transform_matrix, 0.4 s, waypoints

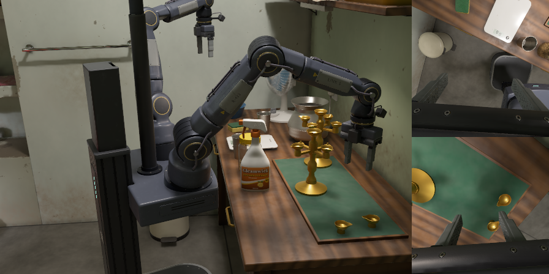R 511 -428 192, -1 0 -100, 28 -96 -1, 62. L 372 416 430, 0 0 -100, 0 -100 0, 110. Base. Camera -373 -1369 727, 36 87 -34, 92 -39 -3
right matrix: 0.961 0.277 -0.007 0.511 0.277 -0.961 0.004 -0.428 -0.005 -0.006 -1.000 0.192; gripper: 0.062
left matrix: 1.000 0.000 -0.002 0.372 0.000 -1.000 -0.001 0.416 -0.002 0.001 -1.000 0.430; gripper: 0.110
base: 0.000 0.000 0.000

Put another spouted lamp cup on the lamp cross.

right matrix: 0.900 -0.437 -0.005 0.514 -0.437 -0.900 0.002 -0.500 -0.005 0.001 -1.000 0.125
left matrix: 1.000 0.000 -0.001 0.372 0.000 -1.000 -0.001 0.416 -0.001 0.001 -1.000 0.430
